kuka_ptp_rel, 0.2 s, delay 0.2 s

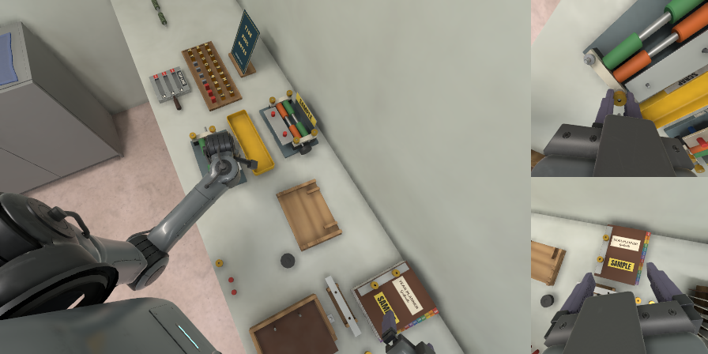R joints -34 -7 24 135 -43 -61 24, 330 -300 202, 57 0 -82, 0 -100 0, 94. L joints -5 3 3 98 52 -95 52, 367 346 78, 0 0 -100, 96 29 0, 22. Torso joints 595. Base. Head 42 69. Camera 202 37 902, 27 24 -93, 66 -75 0

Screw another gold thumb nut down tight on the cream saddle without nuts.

R: PTP_REL {A1 0.05, A2 0.03, A3 0.05, A4 -0.01, A5 -0.11, A6 -0.01, A7 0.09}
L: PTP_REL {A1 -0.79, A2 -1.32, A3 2.81, A4 0.96, A5 -10.76, A6 0.28, A7 -15.94}
L: GRIP(0.1)
